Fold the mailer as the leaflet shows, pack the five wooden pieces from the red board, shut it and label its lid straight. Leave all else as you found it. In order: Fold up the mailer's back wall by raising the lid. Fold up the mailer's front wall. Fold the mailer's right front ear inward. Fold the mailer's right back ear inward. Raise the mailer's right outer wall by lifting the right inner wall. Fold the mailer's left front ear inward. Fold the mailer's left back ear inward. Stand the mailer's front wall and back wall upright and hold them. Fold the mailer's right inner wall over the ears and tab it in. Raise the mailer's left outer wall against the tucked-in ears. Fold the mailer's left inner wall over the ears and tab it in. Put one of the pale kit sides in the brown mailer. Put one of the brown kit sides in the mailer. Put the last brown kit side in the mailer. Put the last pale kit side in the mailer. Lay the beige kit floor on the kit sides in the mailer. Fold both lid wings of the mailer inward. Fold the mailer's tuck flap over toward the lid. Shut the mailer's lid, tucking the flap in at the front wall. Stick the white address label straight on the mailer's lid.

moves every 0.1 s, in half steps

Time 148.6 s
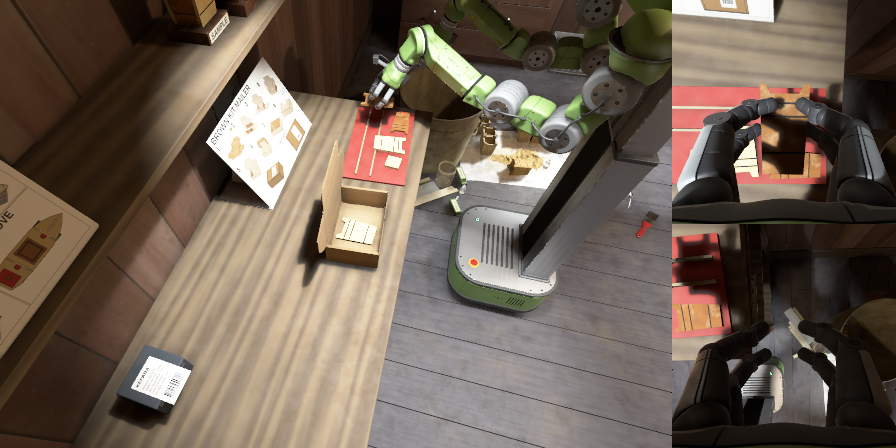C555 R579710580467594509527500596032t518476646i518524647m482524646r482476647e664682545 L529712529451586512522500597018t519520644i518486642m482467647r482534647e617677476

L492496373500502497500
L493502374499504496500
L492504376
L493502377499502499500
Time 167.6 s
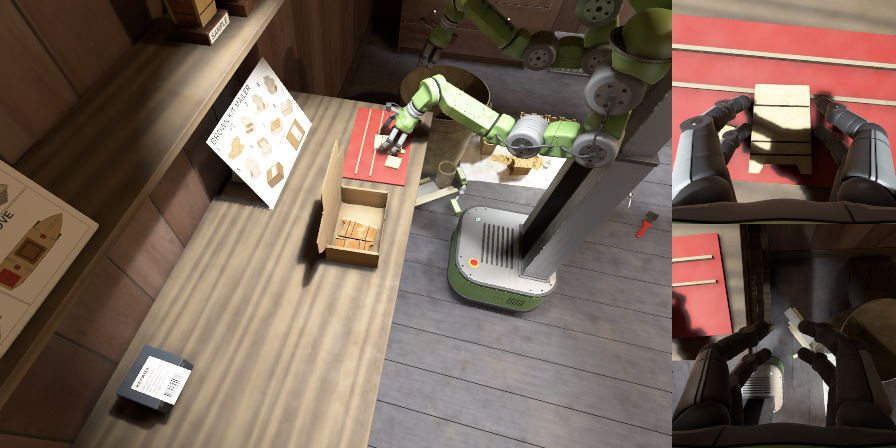C555 R579710579467594509527500596032t518476646i518524647m482524646r482476647e664682545 L540739507450586508515500599068t519541646i518457647m482454647r482545647e634694458

Lt500493500i500512500m500512500r500488500
Li500505500m500499500r500501500
Lt500496500i500505500m500499500r500501500
Lt500499500i500503499m500505500r500495499
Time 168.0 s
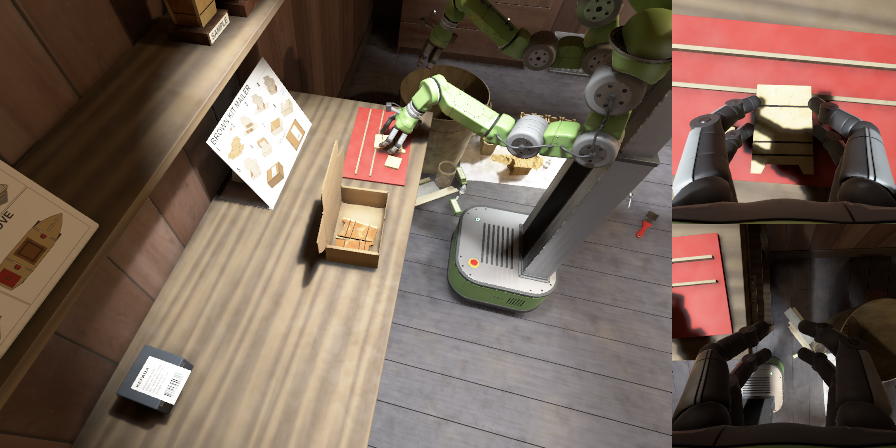C555 R579710579467594509527500596032t518476646i518524647m482524646r482476647e664682545 L540739507450586508515500599051t519534646i518466647m482456647r482543647e634694458

Lt500495499i500510498m500512499r500487499
Lt500490498i500516496m500520498r500480497
Lt500488497i500517495m500524496r500478496
Li500511497m500523497
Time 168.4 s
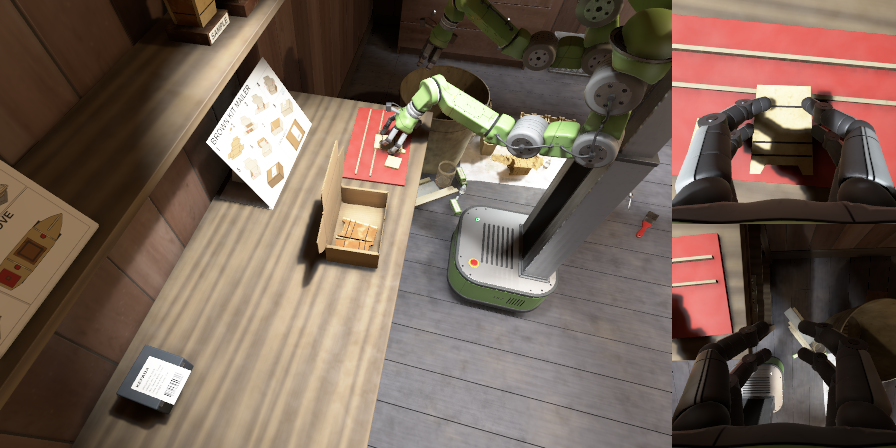C555 R579710579467594509527500596032t518476646i518524647m482524646r482476647e664682545 L540739507450586508515500599027t519524645i518481643m482457646r482541646e634694458

Lt500498499i500504499m500522497r500480497
L503496500t500510503i500484504m500514500r500489500
L503484500i500483505m500516500r500487500
L501448499m500518499r500485500
